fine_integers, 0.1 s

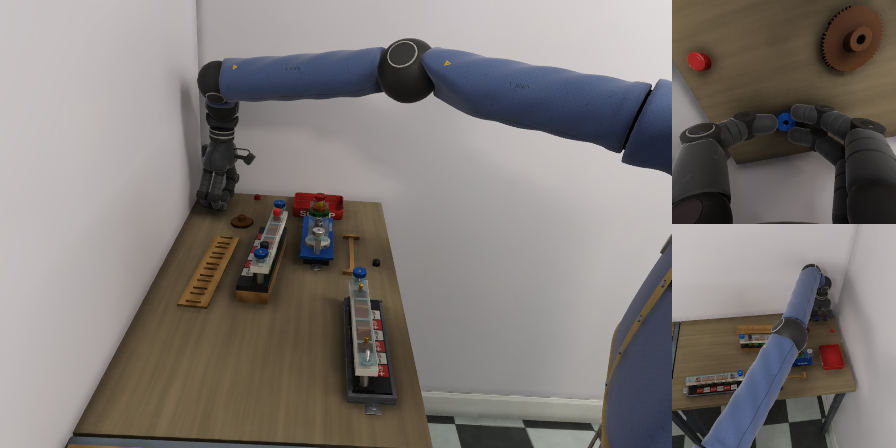R 1098 -272 9, 4 1 -100, -20 98 0, 13, tips 0 -19 158, 15 17 161, -15 16 160. Base. Camera 265 726 611, 40 -80 -45, -87 -48 8
109840,-27172,850,-3154,30819,13,1295,0,-1915,15782,1517,1686,16065,-1517,1575,15980,0,0,0

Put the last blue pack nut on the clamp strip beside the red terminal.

109856,-27208,1800,-3228,30800,-40,0,0,-1296,15506,1517,967,15721,-1517,1141,15763,-3,-2,1
